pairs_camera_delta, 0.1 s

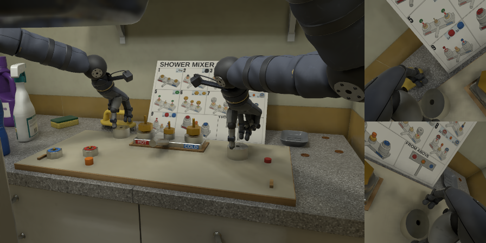R 156 51 833, 1 97 25, 54 -22 81, 72, tips 15 3 124, 24 91 125, 7 90 125, -10 40 66, -22 39 59. L -212 1 1036, 1 97 26, -33 25 -91, 72, tips 15 -3 124, 24 -90 125, 6 -90 125, -10 -40 66, -22 -39 59. Camera 335, -1 -97 -26

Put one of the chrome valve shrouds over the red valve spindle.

R: position x=+0 y=+0 z=+0 rotation rx=+0.0 ry=+0.2 rz=+0.1 grip=+1 thumb thumb_x=-1 thumb_y=+0 thumb_z=+0 index index_x=+0 index_y=+0 index_z=+1 middle middle_x=+0 middle_y=+0 middle_z=+0 ring ring_x=+0 ring_y=+0 ring_z=+0 little little_x=+0 little_y=+0 little_z=+0 | L: position x=+0 y=+1 z=+0 rotation rx=+0.1 ry=-0.1 rz=+0.0 grip=-3 thumb thumb_x=+0 thumb_y=-3 thumb_z=+0 index index_x=+0 index_y=+2 index_z=+0 middle middle_x=+0 middle_y=+2 middle_z=+0 ring ring_x=+0 ring_y=+0 ring_z=+0 little little_x=+0 little_y=+0 little_z=+0
